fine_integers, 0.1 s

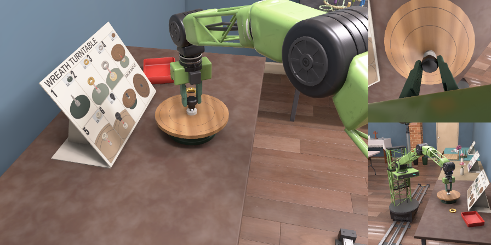R 1132 34 100, 0 0 -100, -19 -98 0, 34. Base. Camera 338 467 702, 71 -36 -60, -47 -88 -3
113177,3371,9992,31262,-2954,23,3438,0,0,0

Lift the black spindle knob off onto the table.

112720,4160,12035,31242,-3165,29,108,-6,-1,0
